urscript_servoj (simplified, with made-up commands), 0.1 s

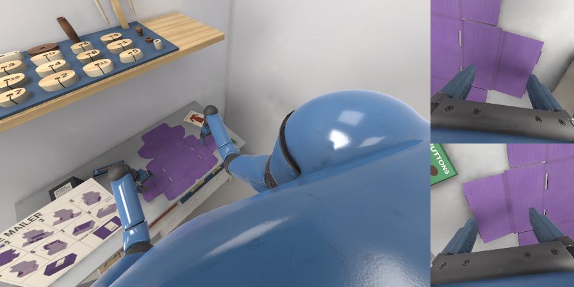R joints 14 23 77 7 -102 -21, 554 -304 900, -2 12 -99, -15 98 13, 94. L joints -8 9 96 7 -103 18, 490 132 900, 2 -13 -99, -15 98 -13, 94. Torso joints 763. Base. Head -34 57. Camera 87 -39 1675, 45 -30 -84, -56 -83 0
right: servoj([0.2381, 0.3955, 1.3387, 0.1181, -1.7825, -0.3655])
right: rq_move(0)
left: servoj([-0.1366, 0.1587, 1.6766, 0.1256, -1.7967, 0.3194])
left: rq_move(0)
set_torso([0.763])
set_base([0.000, 0.000, 0.0000])
set_head([-0.5978, 1.0000])

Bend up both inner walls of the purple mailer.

right: servoj([0.2598, 0.4007, 1.2746, 0.1013, -1.7118, -0.3973])
left: servoj([-0.1143, 0.1425, 1.6373, 0.1015, -1.7509, 0.2862])
set_base([0.000, 0.000, 0.0001])
